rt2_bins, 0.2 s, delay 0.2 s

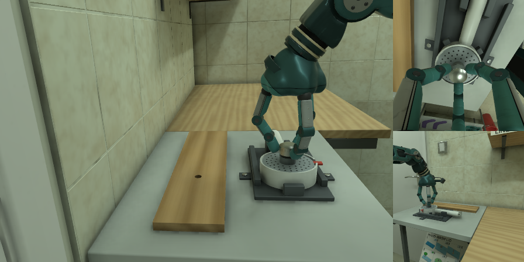R 385 50 871, 0 0 -100, -100 1 0, 30, tips 0 -23 153, 20 11 153, -20 12 153. Base. Camera 358 556 1064, 34 -89 -31, -94 -35 -4

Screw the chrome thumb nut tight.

0 128 128 128 129 128 43 234 128 131 126 124 126 126 132 125 126 128 128 128
